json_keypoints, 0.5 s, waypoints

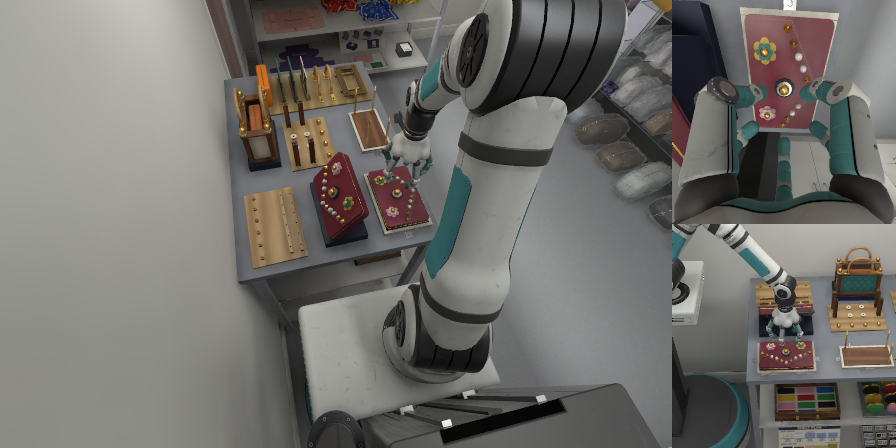R 517 -135 151, 0 0 -100, -77 -64 0, 70, tips 0 -43 147, 40 -13 146, 25 35 147, -25 35 146, -40 -13 146. Base. Head -12 60. Camera 7 172 825, 49 -10 -87, -21 -98 0
{"arm": {"points": [516.9, -134.9, 270.9, 551.4, -106.2, 150.8, 482.3, -163.9, 150.9], "thumb": [0.0, -43.0, 146.6], "index": [40.3, -12.9, 146.2], "middle": [25.2, 34.7, 146.5], "ring": [-25.2, 35.1, 146.3], "little": [-40.2, -13.2, 146.1]}, "base": [0.0, 0.0, 0.000], "head": [-0.207, 1.048]}

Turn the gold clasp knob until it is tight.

{"arm": {"points": [517.0, -135.5, 304.1, 551.3, -106.7, 184.0, 482.2, -164.4, 184.2], "thumb": [0.0, -43.1, 146.6], "index": [40.3, -13.0, 146.1], "middle": [24.9, 33.9, 146.5], "ring": [-25.4, 35.2, 146.3], "little": [-40.3, -13.2, 146.0]}, "base": [0.2, 0.0, 0.000]}
